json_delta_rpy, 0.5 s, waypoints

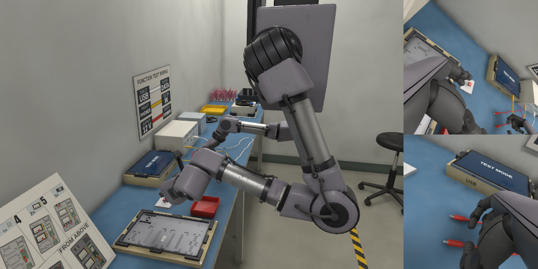R 329 -237 841, -10 28 -96, 99 7 -8, 10, tips 16 29 108, 22 64 110, 5 44 74, -11 40 66, -27 38 60. L 311 121 985, 4 -97 -23, -81 -17 57, 96, tips 15 12 123, 26 -105 124, 5 -106 125, -16 -106 122, -40 -102 103. Base. Camera 1 882 1440, 28 -89 -35, -96 -28 -3

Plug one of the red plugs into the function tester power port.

{"right": {"position": {"x": -3.4, "y": 6.9, "z": -45.4}, "rotation": {"roll": -0.1, "pitch": -0.1, "yaw": -0.1}, "thumb": {"thumb_x": -0.1, "thumb_y": 0.1, "thumb_z": -0.1}, "index": {"index_x": 0.0, "index_y": -0.5, "index_z": 0.4}, "middle": {"middle_x": 0.0, "middle_y": 0.0, "middle_z": 0.1}, "ring": {"ring_x": -0.2, "ring_y": 0.4, "ring_z": -0.5}, "little": {"little_x": -0.4, "little_y": 0.4, "little_z": -0.5}}, "left": {"position": {"x": 0.0, "y": 0.1, "z": 0.1}, "thumb": {"thumb_x": -0.1, "thumb_y": 0.0, "thumb_z": 0.0}}, "base": {"forward": 0.0, "left": 0.1, "turn_left": 0.0}}
